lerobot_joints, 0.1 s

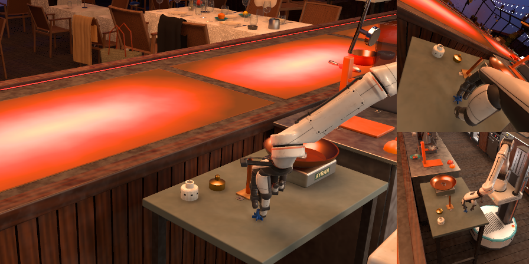R joints -38 11 119 -65 64 95, 522 202 876, 1 0 -100, 73 -68 0, 30, tips 21 41 176, 33 92 178, 9 92 178, -14 57 93, -30 56 84. Torso joints 440. Base. Camera -265 1470 1673, 59 -72 -36, -76 -65 3
{"j1.pos": -38.5, "j2.pos": 10.8, "j3.pos": 119.2, "j4.pos": -64.6, "j5.pos": 63.8, "j6.pos": 94.5, "grip.pos": 22, "thumb_x.pos": 21.0, "thumb_y.pos": 40.8, "thumb_z.pos": 176.4, "index_x.pos": 33.5, "index_y.pos": 92.1, "index_z.pos": 178.4, "middle_x.pos": 8.9, "middle_y.pos": 92.2, "middle_z.pos": 177.9, "ring_x.pos": -14.0, "ring_y.pos": 56.8, "ring_z.pos": 93.4, "little_x.pos": -30.3, "little_y.pos": 55.8, "little_z.pos": 84.2, "t1.pos": 440.0, "forward.pos": 0.0, "left.pos": 0.0, "turn_left.pos": 0.0}

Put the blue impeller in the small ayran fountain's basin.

{"j1.pos": -37.8, "j2.pos": 9.9, "j3.pos": 118.6, "j4.pos": -64.1, "j5.pos": 64.5, "j6.pos": 92.4, "grip.pos": 22, "thumb_x.pos": 20.8, "thumb_y.pos": 40.3, "thumb_z.pos": 176.8, "index_x.pos": 33.5, "index_y.pos": 92.3, "index_z.pos": 178.4, "middle_x.pos": 8.9, "middle_y.pos": 91.8, "middle_z.pos": 178.2, "ring_x.pos": -14.1, "ring_y.pos": 57.0, "ring_z.pos": 93.2, "little_x.pos": -29.9, "little_y.pos": 56.1, "little_z.pos": 83.9, "t1.pos": 440.0, "forward.pos": 0.0, "left.pos": -0.2, "turn_left.pos": 0.0}
